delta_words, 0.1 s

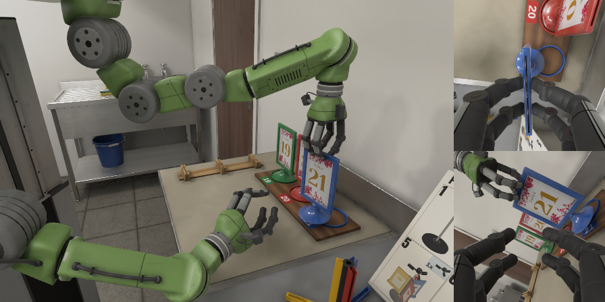R 79 383 571, 65 -13 75, 41 89 -21, 31, tips 19 -24 146, 18 24 147, -18 24 146, -18 -24 146. L 242 301 680, 0 100 0, 91 0 42, 2, tips 18 6 146, 18 -12 147, -18 -10 146, -18 9 146. Base. Camera 541, -1 40 92, 100 2 0

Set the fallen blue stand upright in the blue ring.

R right 1 tipaway 0 open 1t500500500i500500500m500500500r500499501 L right 21 down 6 away 10 cw 3 close 2t499475484i500536477m500533480r500471483 B500500500
